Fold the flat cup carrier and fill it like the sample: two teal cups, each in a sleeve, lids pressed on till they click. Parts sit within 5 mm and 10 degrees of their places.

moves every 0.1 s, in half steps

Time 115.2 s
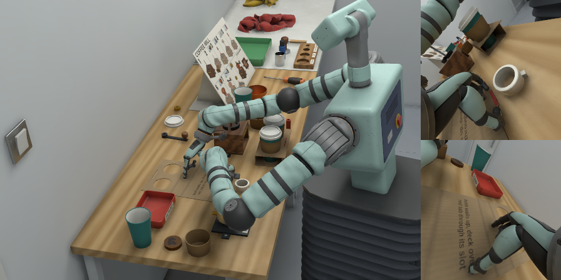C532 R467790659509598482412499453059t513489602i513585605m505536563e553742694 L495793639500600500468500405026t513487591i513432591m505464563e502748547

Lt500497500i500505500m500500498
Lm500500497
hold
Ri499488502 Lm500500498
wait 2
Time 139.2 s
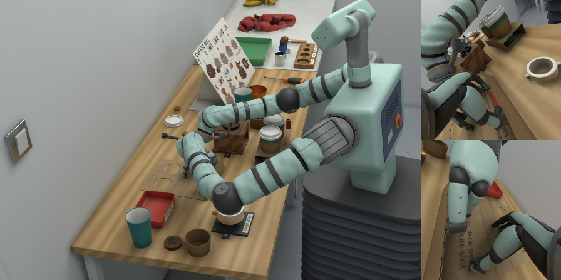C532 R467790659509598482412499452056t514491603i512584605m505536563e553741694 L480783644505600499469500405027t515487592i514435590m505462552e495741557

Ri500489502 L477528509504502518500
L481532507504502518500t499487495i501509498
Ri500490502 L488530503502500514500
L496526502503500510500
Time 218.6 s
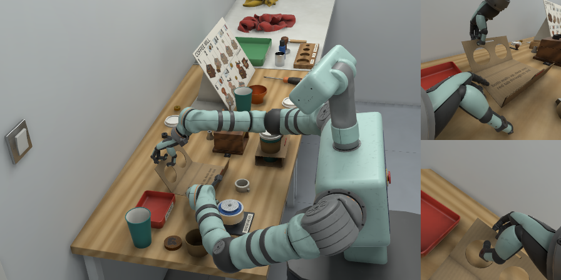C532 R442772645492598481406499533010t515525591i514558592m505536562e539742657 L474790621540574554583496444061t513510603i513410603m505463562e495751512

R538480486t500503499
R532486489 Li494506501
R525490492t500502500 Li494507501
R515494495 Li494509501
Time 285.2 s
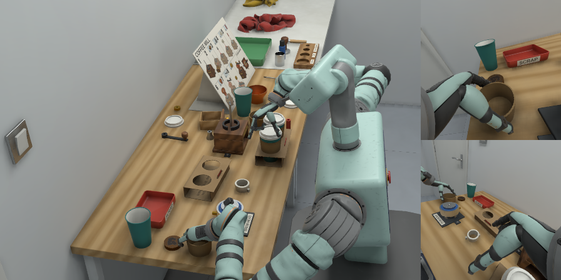C532 R527752653502586450400500496060t513490603i513589604m505536562e621709666 L471783562497587550600500506081t513510603i518413605m503411605e496757468

Lt500494501
Lt500497501i500498499m500506500
Lt500494501i500499499m500501500
Lt500489502i500502500m500501500
Lt500485502i500505501m500501500
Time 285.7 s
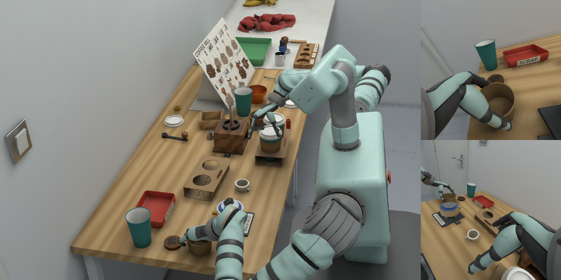C532 R527752653502586450400500496060t513490603i513589604m505536562e621709666 L471783562497587550600500506077t513506604i518415606m503417605e496757468

L501490497t500486502i500506502m500502501
L500480500
L500468513500504500500
L502460532500506500500t501491501i499507502
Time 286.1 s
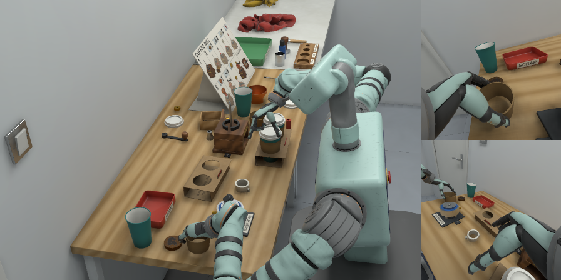C532 R527752653502586450400500496060t513490603i513589604m505536562e621709666 L471779564497587550600500505071t512501605i518415606m503419606e495757469

L503460556500510500500
L503466576500514500500i499509502m500501500e474480570
L502470588500516500500e475476577
L502470592502516499500t501490501i500506501e479474581
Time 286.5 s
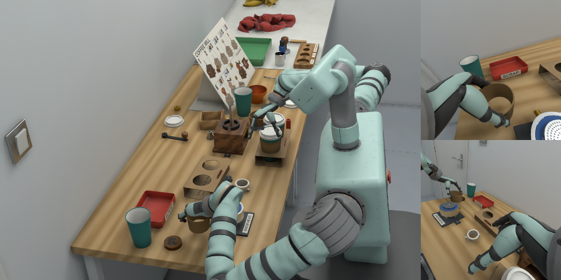C532 R527752653502586450400500496060t513490603i513589604m505536562e621709666 L471772580503587549600500495070t512501605i518418606m503420606e490753484

L505470593503516501500e485472580
L504474591501516502500e490470580
L505478593501516502500e496468580
L503484594503516501500e501466581
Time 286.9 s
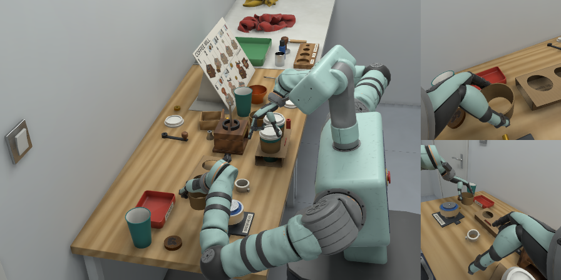C532 R527752653502586450400500496060t513490603i513589604m505536562e621710666 L472768598508587549599500485070t512501605i518418606m503420606e487746502

L502486597502516499500
L502490597502516499500
L502490592503516501500
L504490587501516502500e521454576
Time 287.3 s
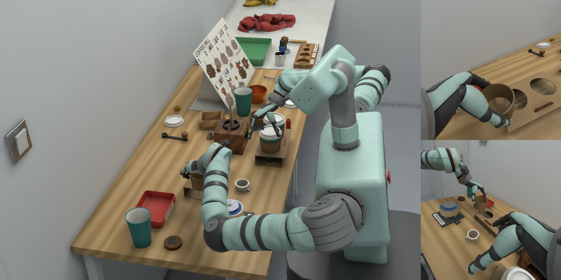C532 R527752653502586450400500496060t513490603i513589604m505536562e621709666 L473766623515587547596499471069t512501605i518419607m503420606e490738520

L504492569501512502500e515446564
L502492546503508501500e510454544
L500494522e507472523
hold
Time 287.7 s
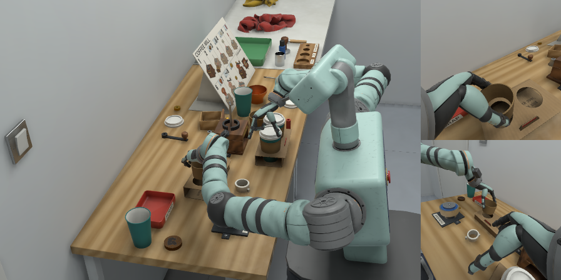C532 R527752653502586450400500496060t513490603i513589604m505536562e621709666 L473765634518587546593500464069t512501605i518419607m503420606e493729530

hold
L501496497
hold
L502502499
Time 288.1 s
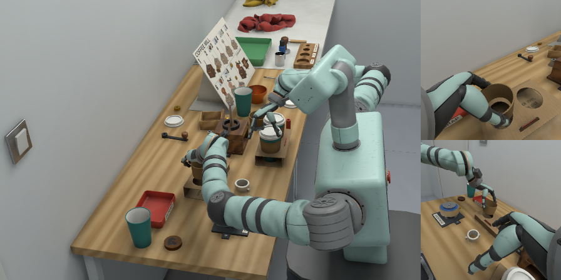C532 R527752653502586450400500496060t513490603i513589604m505536562e621709666 L473765634518587547593500464068t512500605i518420607m503420606e493729530

L500510500e503496505
L499518498e501490506
L499522498e501488506
L501520497t502491501i499504501e503490505
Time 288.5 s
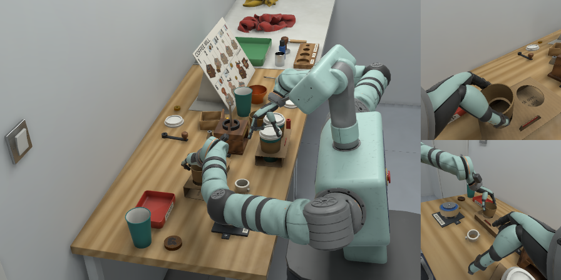C532 R527752653502586450400500496060t513490603i513589604m505536562e621709666 L473769635518587547593500464068t513500605i518420607m503420606e493727531

L501512497e503494505
L501504497e503496505
hold
hold
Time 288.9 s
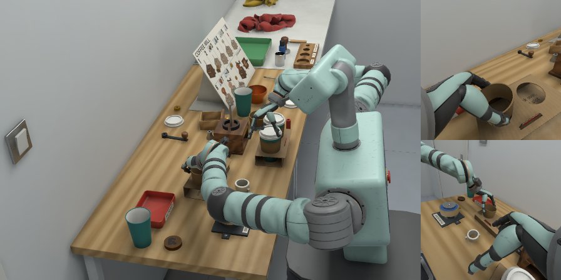C532 R527752653502586450400500496060t513490603i513589604m505536562e621709666 L472772635518587547593500464067t514499605i517419607m503420606e493726531

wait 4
Lt500492500
hold
hold
Lt499492500i500506500m500502499
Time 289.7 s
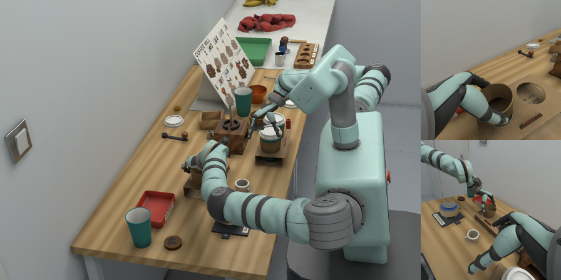C532 R527752653502586450400500496060t513490603i513589604m505536562e621709666 L472772635518587547593500464066t513498605i517419607m503420606e493726531

Lt500495501i500504501m500501500
Lt500499500i500501500
Lt501502500i500498500m500498501e499490503
Lt501502500i500499500m500497500
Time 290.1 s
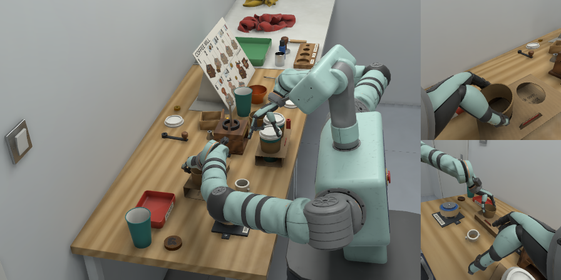C532 R527752653502586450400500496060t513490603i513589604m505536562e621709666 L473772635518587547593500465068t513500605i517419607m503420606e492725531

L500494496t501501500m500496500
Lt500501501m500496500
Lt500508499i500498500m500493500
Lt500510498i500496499
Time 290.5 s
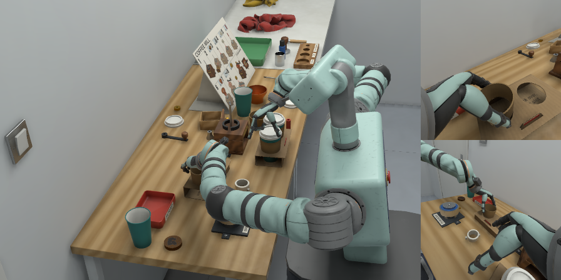C532 R527752653502586450400500496060t513490603i513589604m505536562e621710666 L472771635518587547593500464074t513503605i517417606m503416606e492725531

Li500495498m500496499
Lt500503499m500498499
hold
hold
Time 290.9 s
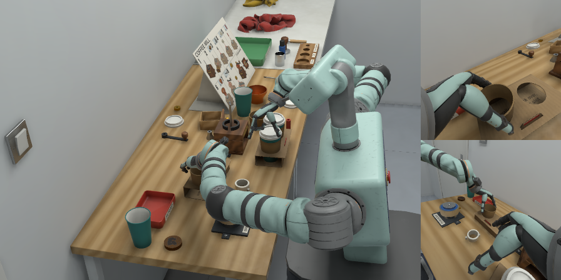C532 R527752653502586450400500496060t513490603i513589604m505536562e621710666 L472771635518587547593500464081t513511603i517415605m503411605e492725531

Li501496499
hold
hold
hold
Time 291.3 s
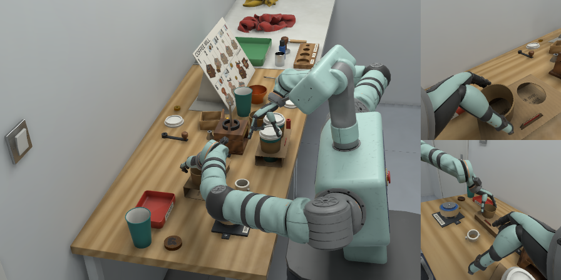C532 R527752653502586450400500496060t513490603i513589604m505536562e621710666 L472771635518587547593500464081t513511603i518411604m503411605e492725531

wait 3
L504496498
L503492496e500490504
L500484496e498488501
L497474488500498500500e495494494
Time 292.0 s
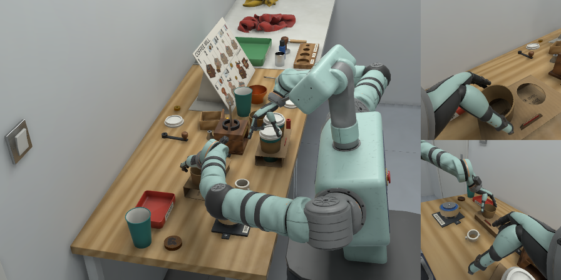C532 R527752653502586450400500496060t513490603i513589604m505536562e621709666 L472771635518587547593500464081t513511603i518411604m503411605e492723531

L487464473500492500500
L474460455501488502500
L459462433500482500500
L450468420500478500500
